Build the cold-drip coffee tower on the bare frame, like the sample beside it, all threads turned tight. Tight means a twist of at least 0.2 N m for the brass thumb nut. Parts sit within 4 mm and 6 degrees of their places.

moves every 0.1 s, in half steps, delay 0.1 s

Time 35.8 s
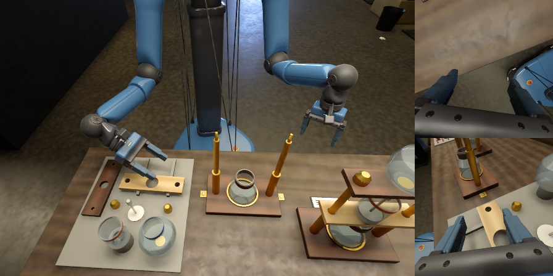C547 R455643348581554475471499404068e437610435 L596645381501600491420506559094e569613457

R407516490502476507500
R416514492500480506500
R436510494502486504500
R457506497502490504500
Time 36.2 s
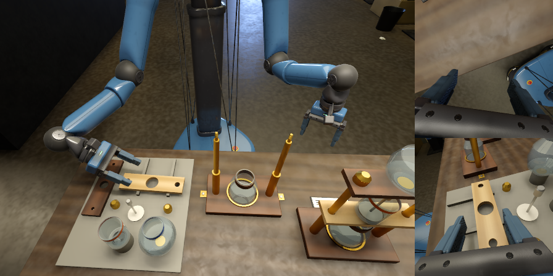C547 R436647346582557489487499401068e425599421 L596645381501600491420506559094e569613457

R479504500
hold
R500500500500500500500
hold
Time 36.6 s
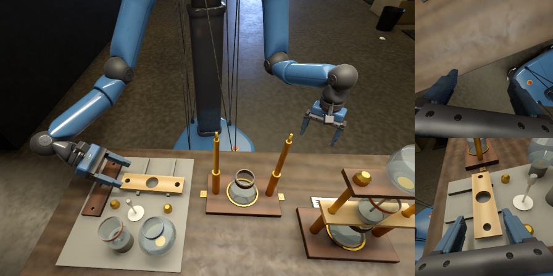C547 R432648346581558492491500400068e423597419 L596645381501600491420506559094e569613457

hold
R507510498
R513520498
R515526498
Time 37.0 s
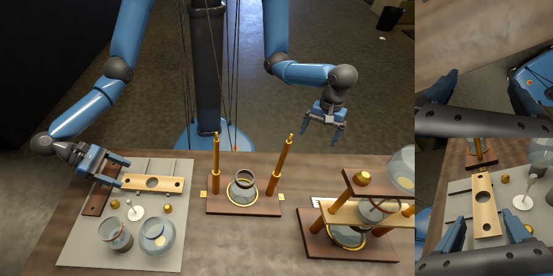C547 R433649346581557492491500400068e423596418 L596645381501600491420506559094e569613457

R514528496
R511526499
R508520499
R506512500
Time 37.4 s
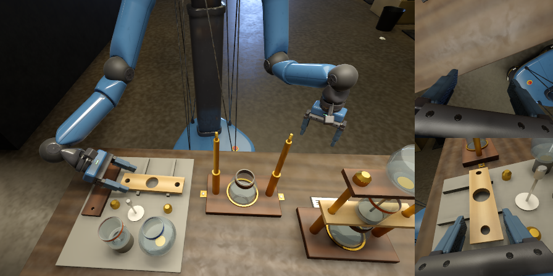C547 R436655345581557492491500400068e423596417 L596645381501600491420506559094e569613457

hold
hold
R499500501500500500460
R499500501500500500460
R500498500500500500460
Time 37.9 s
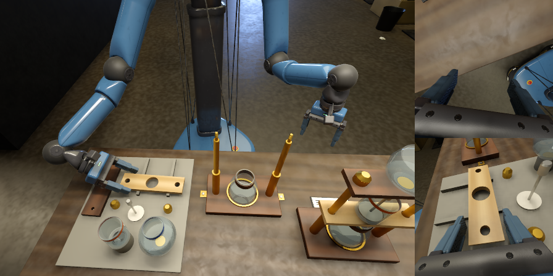C547 R436656345581558492491499400068e423595416 L596645381501600491420506559094e569613457

hold
hold
R500500500500500500460
R500500500500500500490
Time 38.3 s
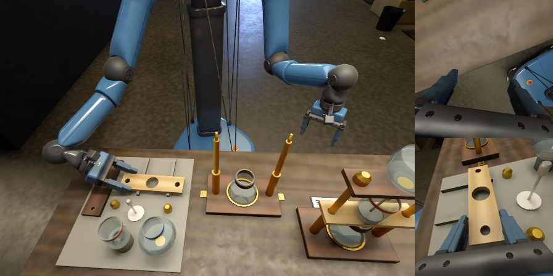C547 R436656345581558492491500400057e423595416 L596645381501600491420506559094e569613457

R500500500500500500490
R500500500500500500490
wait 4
R500480500
R501460501
R510444504499500499500
